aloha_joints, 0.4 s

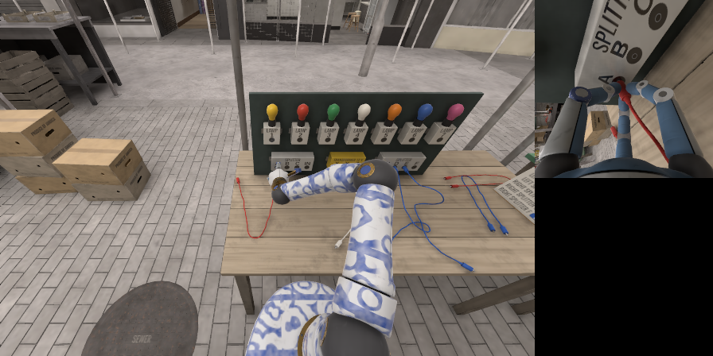R joints 24 67 49 106 19 -55 128, 721 104 102, 91 2 -41, -41 1 -91, 10, tips 0 -13 145, 11 6 145, -12 8 146. Torso joints 568. Base. Head 0 46. Camera 19 151 774, 70 0 -72, 0 -100 0
[0.424, 1.164, 0.852, 1.847, 0.338, -0.968, 2.242, 0.07, 0.000, -0.013, 0.145, 0.011, 0.006, 0.145, -0.012, 0.008, 0.146, 0.568, 0.000, 0.000, 0.000, 0.001, 0.799]

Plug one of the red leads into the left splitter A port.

[0.405, 1.169, 0.846, 1.773, 0.381, -0.899, 2.204, 0.15, 0.000, 0.012, 0.130, -0.019, -0.011, 0.120, 0.020, -0.012, 0.119, 0.568, 0.000, 0.000, 0.000, 0.001, 0.799]
